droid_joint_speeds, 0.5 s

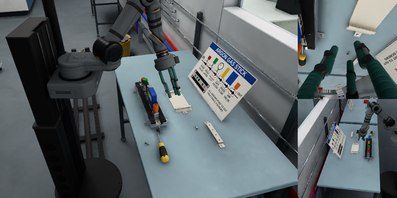R joints -3 -37 38 130 -79 41 108, 530 63 110, 31 -44 -84, 31 89 -35, 42. Torso joints 817. Base. Camera 406 -991 846, -1 81 -59, 100 1 0

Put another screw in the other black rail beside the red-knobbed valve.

[0.43, 0.13, -0.01, -0.24, 0.48, -0.39, 0.98, 0.67, 0.000, 0.000, 0.000, 0.000]
